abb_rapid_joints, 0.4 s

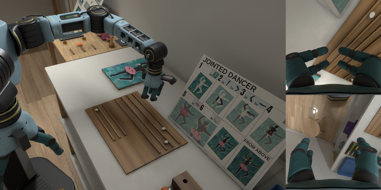R joints 122 10 -112 52 -56 97 128, 562 -91 300, 0 0 -100, 0 100 0, 112, tips 19 -66 131, 19 66 131, -19 66 131, -19 -66 131. L joints 100 73 -110 81 -85 81 -68, 477 484 68, -1 0 -100, 26 -97 0, 20, tips 19 18 109, 19 -18 109, -19 -18 109, -19 18 108. Torso joints 644. Base. Camera 918 -184 711, -47 63 -62, 80 61 2
T_ROB_R: MoveAbsJ [121.7,10.2,-112.4,52.3,-56.1,97.3,128.1], vmax, fine, tool0;
T_ROB_R: g_MoveTo 111.7;
T_ROB_R: Set_thumb [18.6,-65.8,131.2];
T_ROB_R: Set_index [18.6,65.7,131.2];
T_ROB_R: Set_middle [-18.6,65.7,131.2];
T_ROB_R: Set_ring [-18.6,-65.7,131.2];
T_ROB_L: MoveAbsJ [99.7,73.1,-109.8,80.8,-85.5,80.5,-68.1], vmax, fine, tool0;
T_ROB_L: g_MoveTo 19.9;
T_ROB_L: Set_thumb [18.5,18.0,108.6];
T_ROB_L: Set_index [18.6,-18.1,108.8];
T_ROB_L: Set_middle [-18.6,-17.6,108.8];
T_ROB_L: Set_ring [-18.6,18.2,108.5];
Set_torso [643.9];
Set_base [0.0,0.0,0.0];

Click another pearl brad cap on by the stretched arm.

T_ROB_R: MoveAbsJ [121.9,10.2,-112.3,52.5,-56.0,97.4,128.2], vmax, fine, tool0;
T_ROB_L: MoveAbsJ [93.9,51.4,-107.8,63.1,-80.8,77.8,-57.4], vmax, fine, tool0;
T_ROB_L: g_MoveTo 20.0;
T_ROB_L: Set_thumb [18.5,17.7,108.5];
T_ROB_L: Set_index [18.6,-18.2,108.7];
T_ROB_L: Set_middle [-18.6,-17.5,108.7];
T_ROB_L: Set_ring [-18.6,18.3,108.4];
Set_base [0.0,0.1,0.0];
